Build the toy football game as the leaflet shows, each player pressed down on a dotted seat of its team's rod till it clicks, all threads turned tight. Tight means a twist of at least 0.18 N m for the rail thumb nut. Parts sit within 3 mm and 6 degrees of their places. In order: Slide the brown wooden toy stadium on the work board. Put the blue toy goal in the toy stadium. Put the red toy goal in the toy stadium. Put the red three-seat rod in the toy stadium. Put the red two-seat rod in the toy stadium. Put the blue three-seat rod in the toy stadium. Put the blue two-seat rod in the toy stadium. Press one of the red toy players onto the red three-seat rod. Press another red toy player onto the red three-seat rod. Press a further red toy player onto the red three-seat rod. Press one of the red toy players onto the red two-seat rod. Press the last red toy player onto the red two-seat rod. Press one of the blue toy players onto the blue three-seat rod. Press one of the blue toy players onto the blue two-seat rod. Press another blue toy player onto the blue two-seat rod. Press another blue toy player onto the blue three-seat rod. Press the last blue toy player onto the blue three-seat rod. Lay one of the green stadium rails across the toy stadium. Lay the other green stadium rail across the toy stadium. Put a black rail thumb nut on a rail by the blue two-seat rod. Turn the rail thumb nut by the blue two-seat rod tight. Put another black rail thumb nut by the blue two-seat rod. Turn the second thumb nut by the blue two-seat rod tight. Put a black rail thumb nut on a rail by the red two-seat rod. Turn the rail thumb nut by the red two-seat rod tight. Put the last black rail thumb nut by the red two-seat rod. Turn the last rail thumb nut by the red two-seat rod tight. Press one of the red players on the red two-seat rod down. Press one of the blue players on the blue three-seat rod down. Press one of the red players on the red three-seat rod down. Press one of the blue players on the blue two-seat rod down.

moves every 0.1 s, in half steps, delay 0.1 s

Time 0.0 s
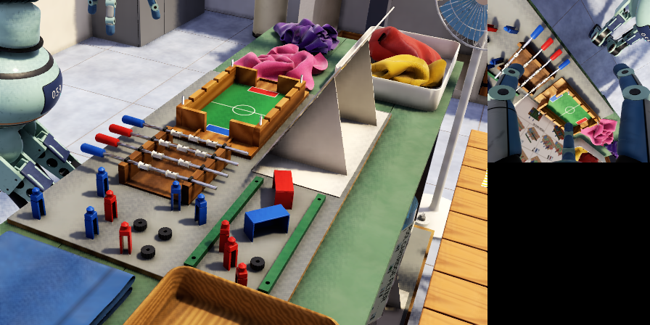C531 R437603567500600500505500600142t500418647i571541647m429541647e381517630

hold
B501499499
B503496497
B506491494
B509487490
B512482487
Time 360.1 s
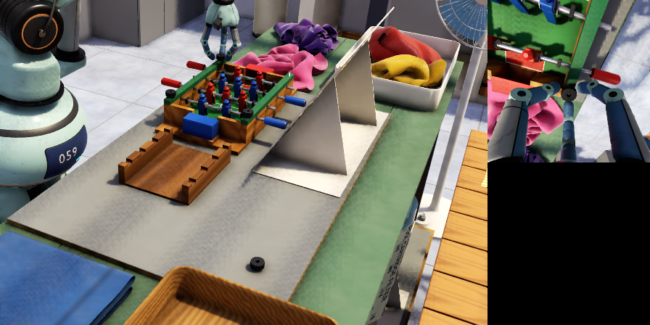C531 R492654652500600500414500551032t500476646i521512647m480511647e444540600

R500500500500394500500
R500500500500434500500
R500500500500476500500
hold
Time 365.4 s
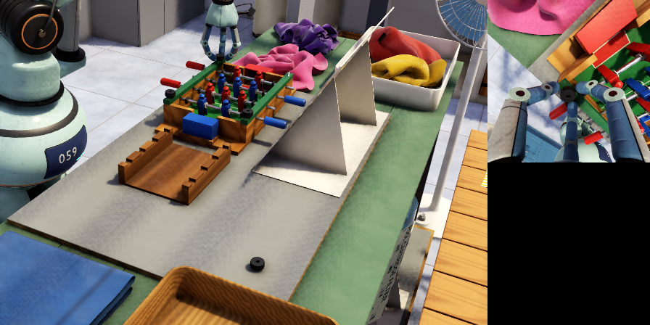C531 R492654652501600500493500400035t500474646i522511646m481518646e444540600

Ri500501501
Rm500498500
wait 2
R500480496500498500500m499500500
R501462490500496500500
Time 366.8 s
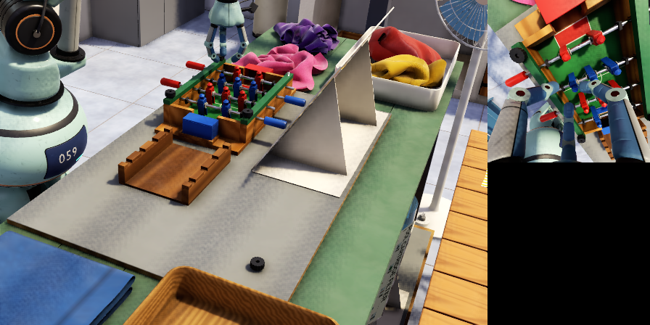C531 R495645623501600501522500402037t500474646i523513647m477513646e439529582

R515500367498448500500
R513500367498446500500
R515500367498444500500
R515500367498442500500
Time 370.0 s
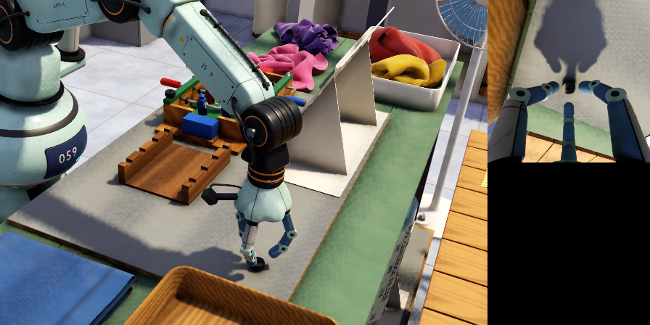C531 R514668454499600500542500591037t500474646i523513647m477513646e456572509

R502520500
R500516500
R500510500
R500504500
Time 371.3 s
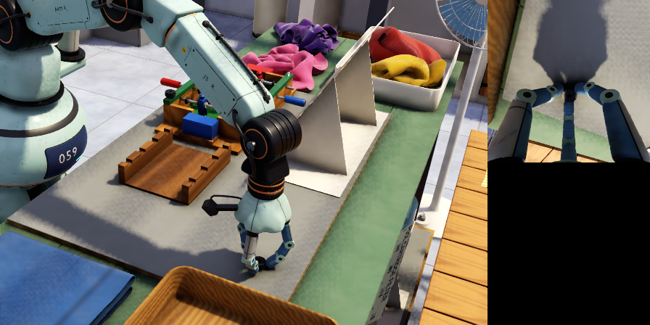C531 R515673454499600500542500591023t500482647i516510647m482511646e457575508

Rt500504498i494496497m505497498
Rt500513494i484490491m514492492
Rt500517492i480488488m518490489
hold
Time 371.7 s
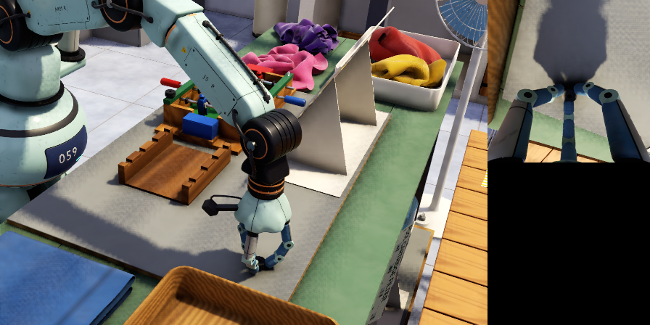C531 R515673454499600500542500591020t500483646i515509647m484509646e457575508

Rt500514493
hold
hold
R500480500500498500500
R500456504500496500500
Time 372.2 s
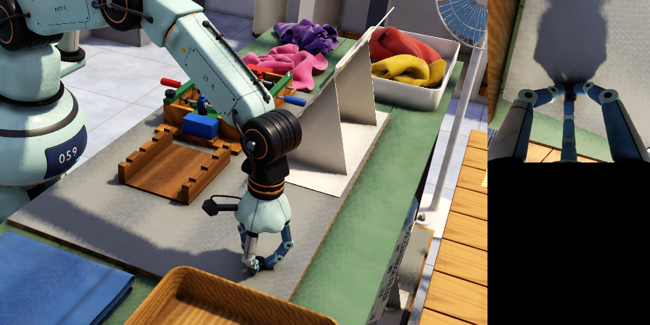C531 R515673454499600500542500591019t500484646i515508646m484509646e456574508

R499428514500490500500
R500412530500482500500
R500410558500474500500
R498424586500468502500t500515492i479489488m517489490
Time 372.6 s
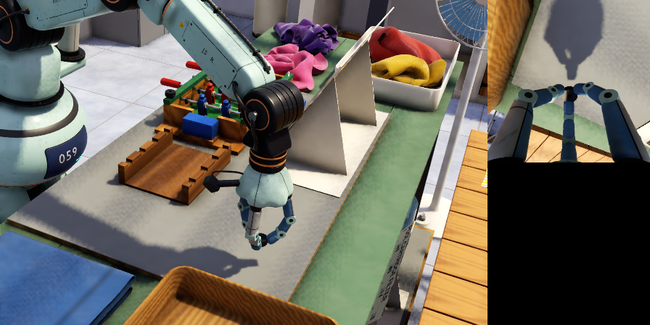C531 R515657459500600500532500595019t500484646i515508646m484509646e453560515

R496444606500466502500t500517491i477488486m520488488
R498466618502462500500t500519489i474486483m522487485
R499482624502460500500t500520489i474485482m524486485
R499492626502458500500
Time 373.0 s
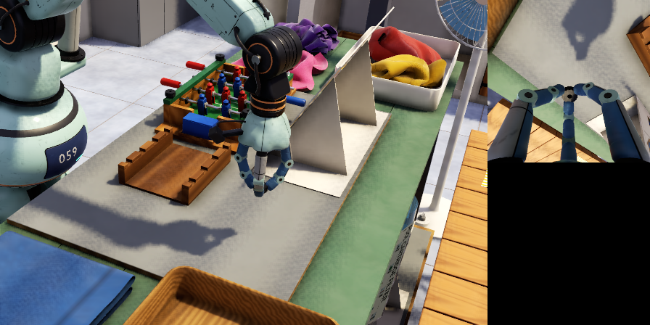C531 R514647479500600499509501600019t500484646i515509646m484509646e450547525

R499498624502456502500
R499500624500452502500
R501500624500450500500
R503500625502450500500t500517491i477487485m521488487
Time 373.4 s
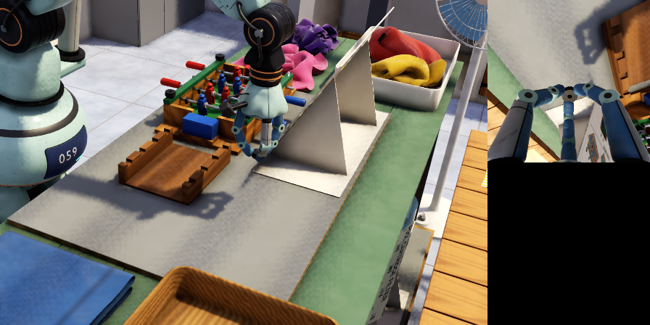C531 R514646506499600499476501597018t500485646i515509646m484509646e447538538

R505502625502450500500t500514493i480488488m518490490
R509500623502450500500t500516491i477487485m520489487
R513500625502448500500t500515492i479488487m519490489
R515500623502448500500t500517491i477487485m520488487
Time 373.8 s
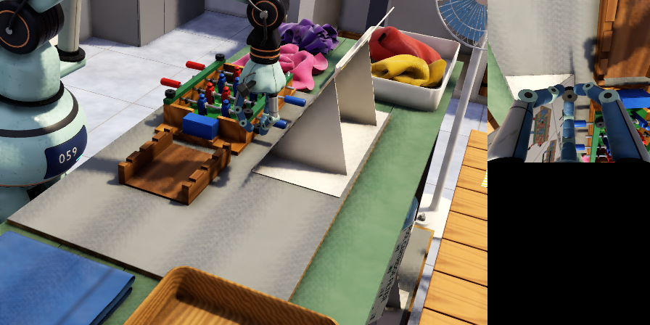C531 R515646534500600499441501581019t500484646i515509646m484509646e445533549

R519500626502448500500t500519490i475486483m523487485
R521500624502450500500t500519489i474485482m524486484
R525500622502452500500
R527500622502452500500
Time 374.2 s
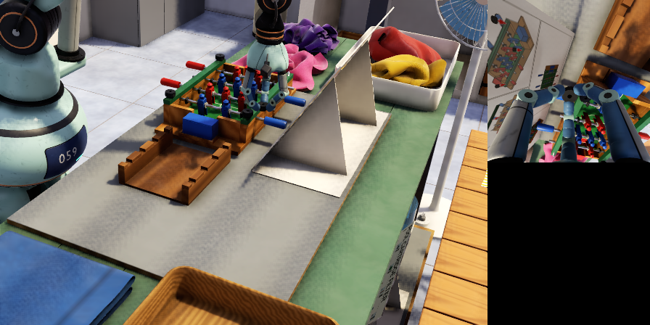C531 R520646564500600499413500549018t500485646i515509646m484509645e448534562

R532500621502454500500
R534500621502456500500t500517491i476486485m522488487
R536500621502456500500t500519489i474485482m524486484
R538500617502460500500t500517491i476487485m522488487
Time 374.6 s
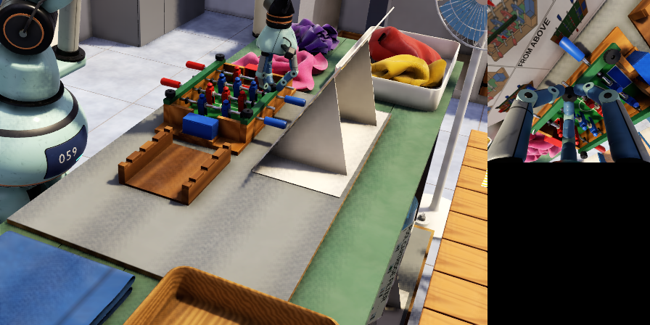C531 R526646587499600499402500520018t500485646i515509646m484509646e453539570

R540502619502462500500t500519489i473485482m524486484
R538504617502466500500
R536506615502470500500t500517491i476487485m521488487
R533508605502476498500t500518490i475486483m523487485
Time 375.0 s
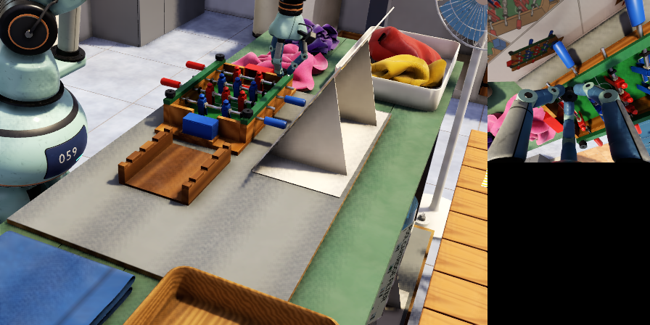C531 R534646613499600499400499491018t500485646i515509646m484510645e460549583

R525518578502484498500t500519489i473486482m524486484
R515524543500492498500t500519490
R507518519500496498500t500517491i476487485m521487487
Rt500513494i481490489m517490491
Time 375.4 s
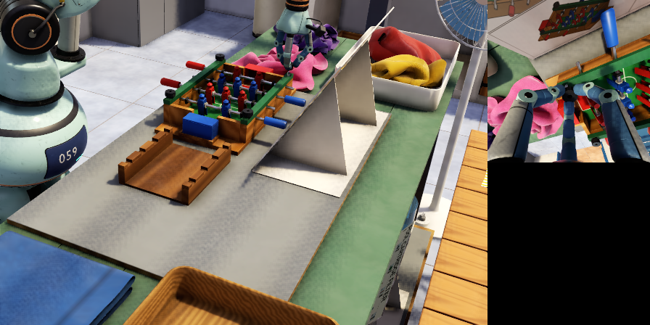C531 R539650630499600499402499478018t500485646i515509646m484510645e465561593

hold
hold
hold
R500504500502500502500
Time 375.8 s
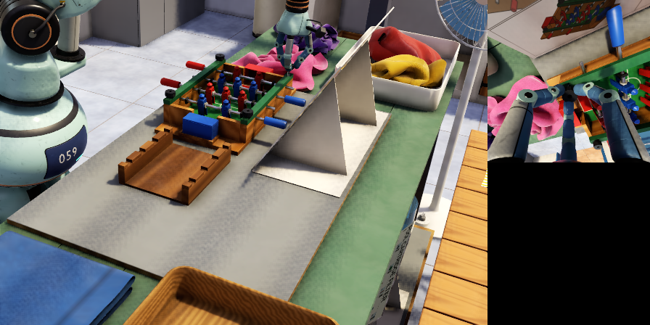C531 R539651631500600500403500477019t500484646i515509646m483509646e465561594

R500508500
R502510500
R500510500
R500508500
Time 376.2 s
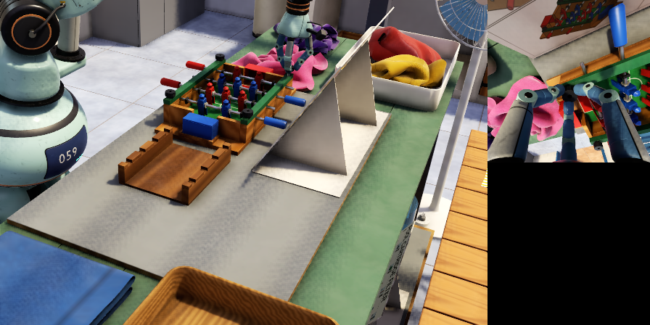C531 R539652631499600500403499477019t500484646i515509646m483509646e466562594

R500508500
hold
hold
hold
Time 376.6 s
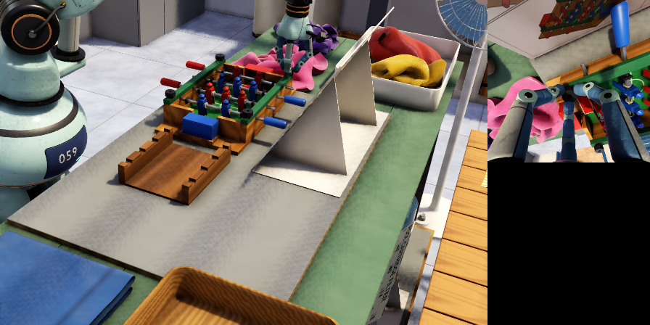C531 R539653631499600500403499477019t500484646i515509646m483509646e466563594

R500502500
R500504500
R500506500
R500504500500504500500
R500504500500522500500t500514493i480489488m520490489
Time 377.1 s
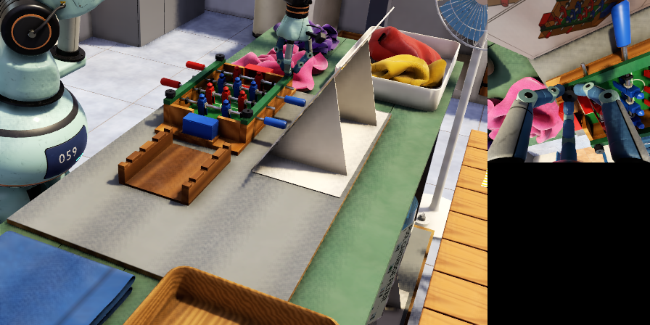C531 R539654631499600500403499478019t500484646i515509646m483509646e466563594

R500504500498546500500t500517491i478487486m522488486
R500504498498578502500t500518490i475487484m524486485
R500504498500604502500t500519489i473487482m524485483
R498504498500612500500i472488483m523484484
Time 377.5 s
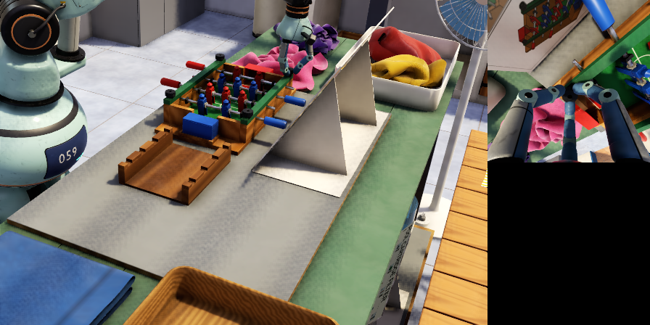C531 R539654631499600500402499521018t500485645i516507646m485511646e466563594

R498504498498616500500i472489482m523483484
R498504498498616502500
R498504500498616502500
R498504500498616500500
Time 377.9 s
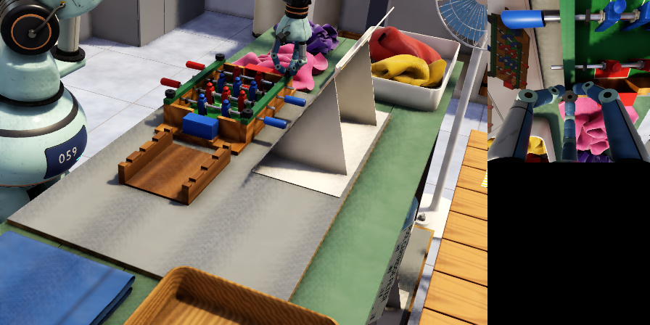C531 R539654630499600500452499588018t500485645i516507646m485511645e466562594

R498504500500616500500
R498504500500616502500i472490483m522482484
R500504500498616502500
R500504502498618502500
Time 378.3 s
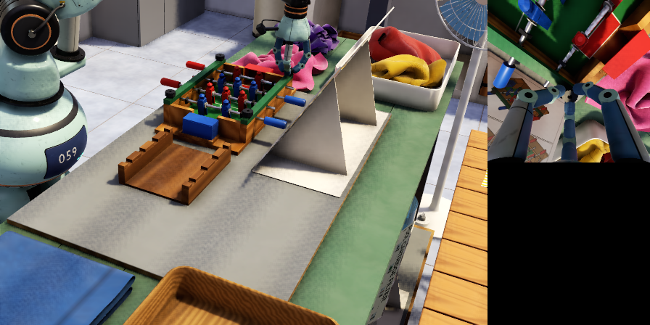C531 R538654630499600500535500594018t500485645i515507646m485511645e466562593

R500504502498616500500
R502504500498616500500
R502504500500618500500
R502504500500618500500t501518490i471491482
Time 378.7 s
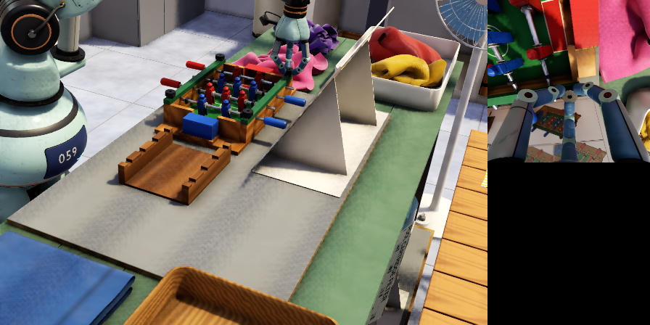C531 R538654631499600500594501535018t500485645i515507646m484510645e466562594

R502504500500616502500
R502504500498616502500
R502504500498618502500
R502504498498616500500
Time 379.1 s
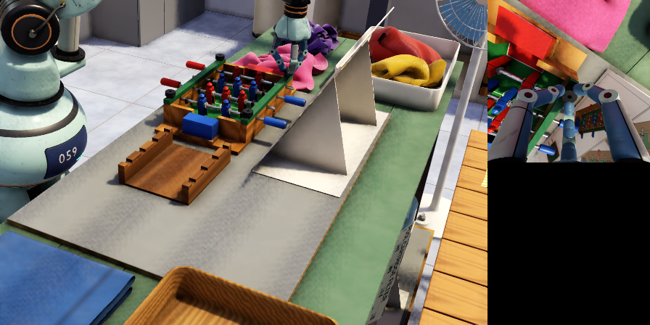C531 R538654632499600500588501452018t500485645i515508646m484510645e466562594

R502504498498618500500
R502504498500618502500
R502504498500616502500
R500504498498618500500t501519490i473490483
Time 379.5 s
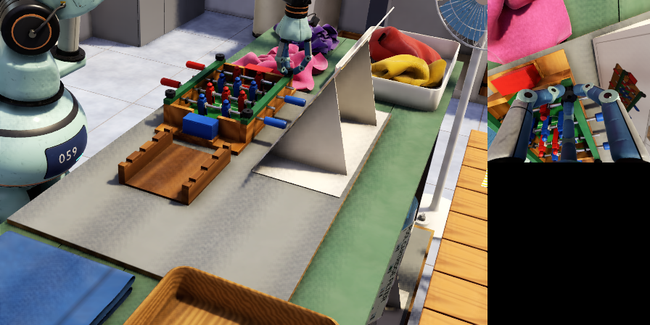C531 R539654632499600501520501402018t500485645i514508646m483509645e466563594

R500504498498616500500
R500504498498616502500
R500504498498610502500
R500504498500570500500
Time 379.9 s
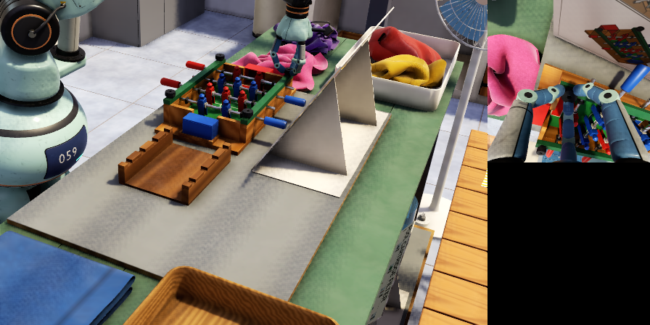C531 R539654631499600500439499421018t500485646i514509646m483509646e466563594

R498502500500526500500
hold
Rt501519490i474490484m525484483
Rt500514493i480492489m519488488
R500504500500498500500t500505498i493497497m507496497
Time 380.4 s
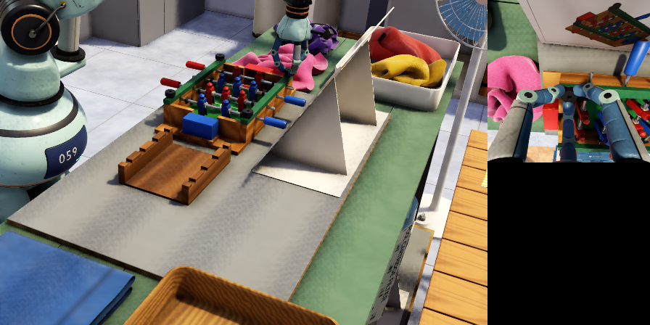C531 R539654631499600500424499435018t500485646i514509646m483509646e466563594

R500504500500492500500t500499500i501500500m499500500
R498504500500476500500t500497500i503502500m498501500
R498504500500454500500t500496500i503502500m497502500
R500504500500422500500
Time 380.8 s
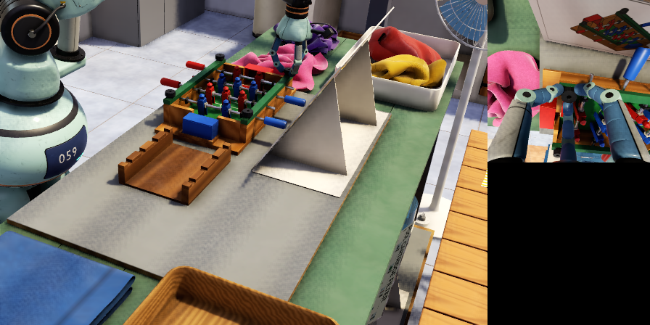C531 R539654631499600500433500425024t500481646i516510646m481510646e466563594

R500500500500398500500
R500498500502386500500t500498500i502501500m501500500
R498500500502384500500t500497500i503501500m501500500
R498500500502384498500
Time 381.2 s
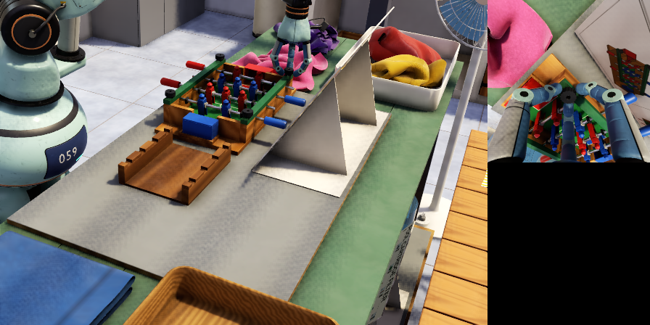C531 R539655631498600500503500400028t500479646i518511646m480511646e466563594

R500500500502386498500m500501501
R500500500502384500500
R498502498500384500500
R498500500500386500500
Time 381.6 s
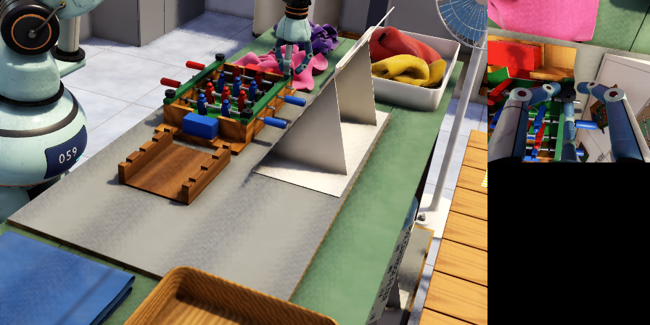C531 R539655631499600500584501446031t500477646i520512646m480512647e466563594

R500500500502386500500t500499501
R500500500502386500500
R500500500502384498500
R500500500502386498500
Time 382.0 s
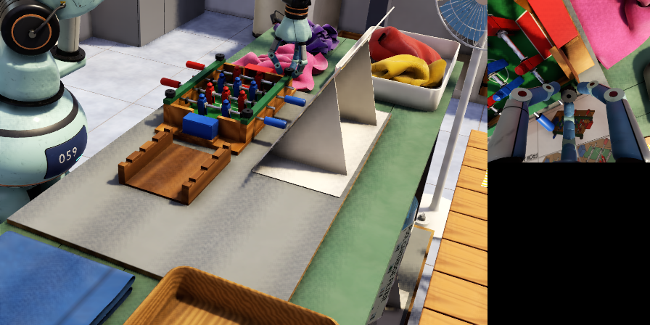C531 R539655631499600500598501518032t500476647i520512646m480512647e466563594

R500500500500384500500
R500500500500386500500
R500500500500384500500
R500500500502386500500
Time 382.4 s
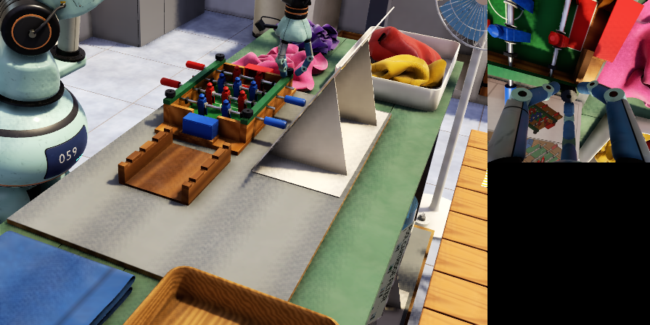C531 R539655631499600500550500586032t500476647i520512646m480512647e466563594

R500500500502386500500
R500500500500386498500
R500500500500384498500
R500500500502386500500
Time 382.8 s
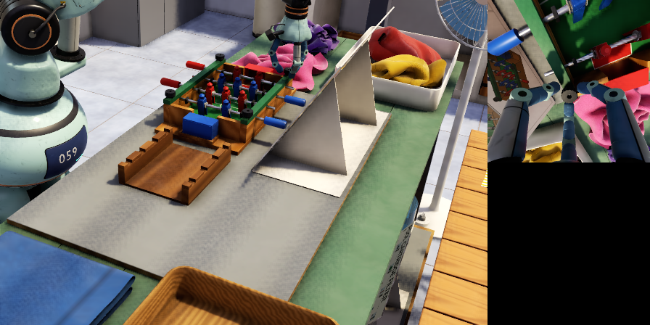C531 R539655631499600500468500595032t500476647i520512646m480512647e466563594

R500502500502384500500
R500500500502384498500
R500500500500386498500
R500500500500386500500
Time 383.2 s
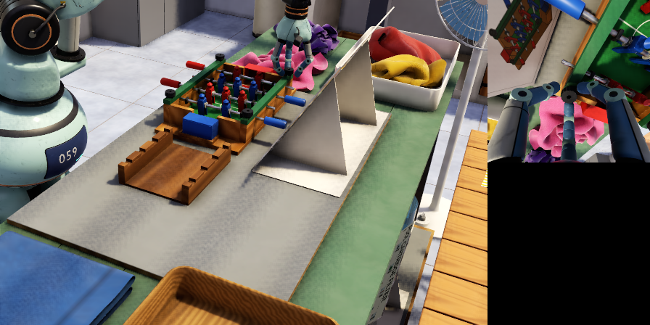C531 R539655631499600500407499537032t500476647i520512646m480512647e466563594

R500500500502392500500
R500500500502434500500
R500500500500476498500
hold
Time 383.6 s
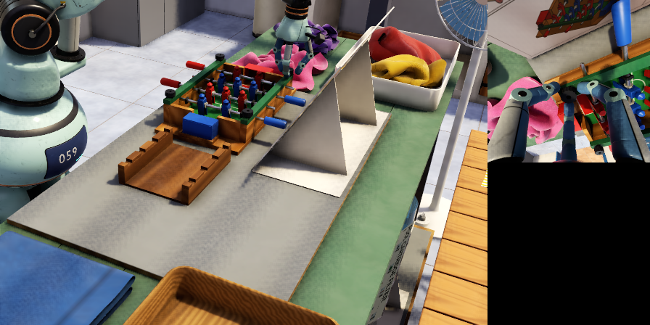C531 R539655631498600500403499476032t500476647i520512646m480512647e466563594

R500500500500500500500
hold
hold
R500500500500502498500t500506500i497498501m505497500
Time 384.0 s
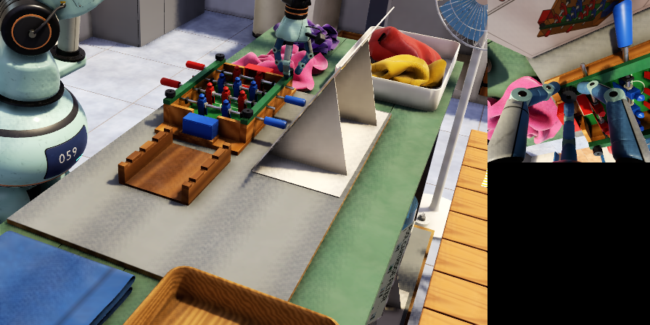C531 R539655631499600500403499475032t500476647i520512646m480512647e466563594

R500498500498504498500
R498498500498506498500t500506499i496498500
R500500500500510500500t500502499i498499499m503498499
R500500500500528500500t500506497i493496496m508495496
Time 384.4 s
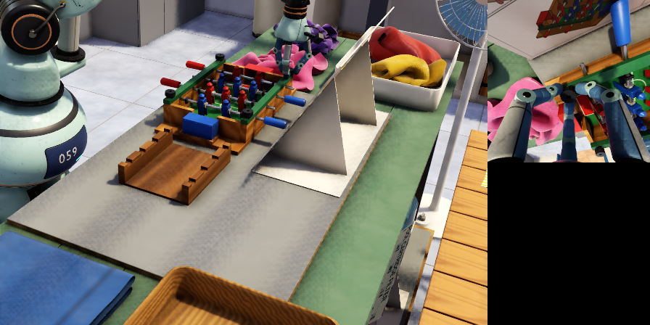C531 R539655631500600500402500479024t500481647i517510647m483510647e466562594

R500500500500552500500m507495496
R500498500500580500500m507494495
R500498498500602500500t500508496i491496496m510493494
R500498498500610500500t500510495i488494494m512491493
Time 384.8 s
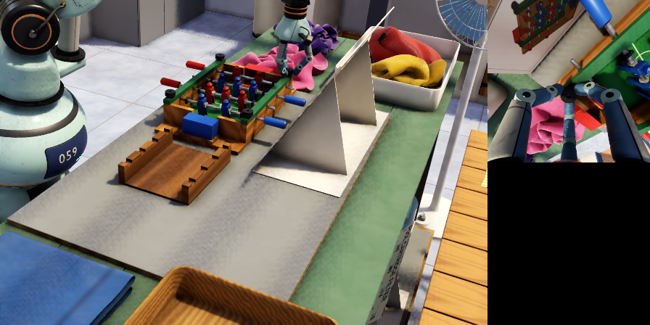C531 R539655631500600500403500525021t500482646i516509645m484510646e466562594

R500498500500612500500t500513494i486492492m516489491
R500498500500614500500t500515493i483490490m519487489
R500498500500614500500t500516491i481489488m521486486
R500498498500616500500t500516492m520486487
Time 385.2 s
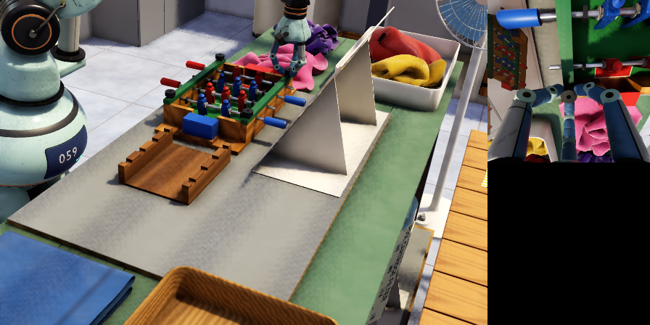C531 R539655631500600500454500589019t500483646i515509645m485510646e466562594

R500498498500616500500i481489489m519486487
R500498500500616500500
R500498500500614500500
R500496500502614500500
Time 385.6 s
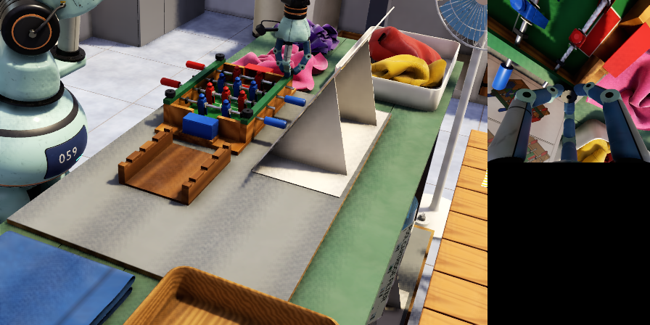C531 R539655631500600499538501593019t500483646i515509645m485510646e466562594

R500498500502614500500
R500498500500614500500
R500496500500614500500t500515492i482490489m518487488
R500496500500614500500
